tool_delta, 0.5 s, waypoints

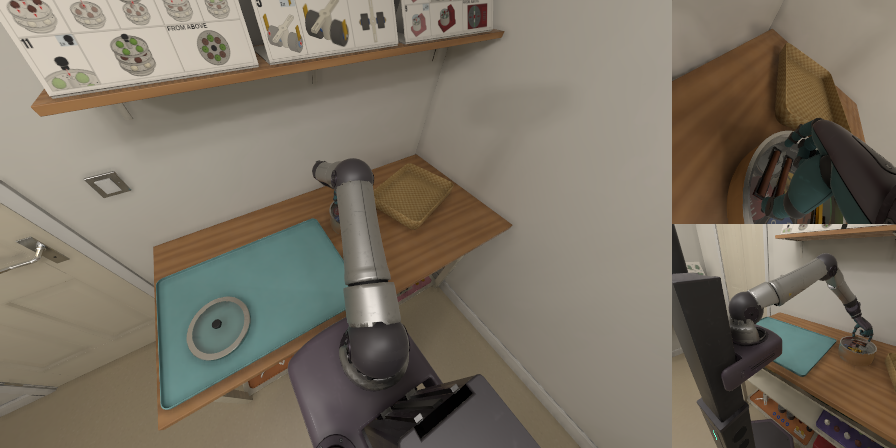R 41 740 772, 0 100 0, 89 0 45, 51, tips 15 2 124, 15 92 125, 6 44 74, -10 40 66, -21 39 60. Base. Camera 1705, 0 77 64, 100 0 0

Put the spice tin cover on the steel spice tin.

R500500474500500500499t500499500i500500500m500500500r500500500l500500500
